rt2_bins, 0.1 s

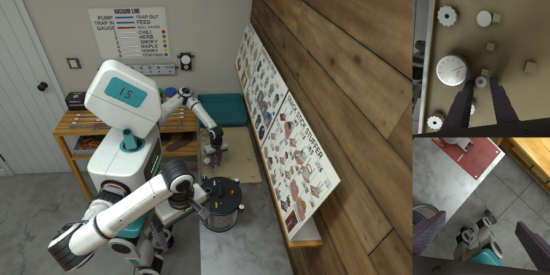R 359 -338 1295, 0 0 -100, -72 -70 0, 128. L 376 337 866, 0 0 -100, 86 52 0, 30. Base. Camera 481 -702 1997, -11 75 -66, 99 15 -1

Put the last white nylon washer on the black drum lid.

0 128 128 128 128 128 128 0 128 128 128 128 128 128 254 128 128 128
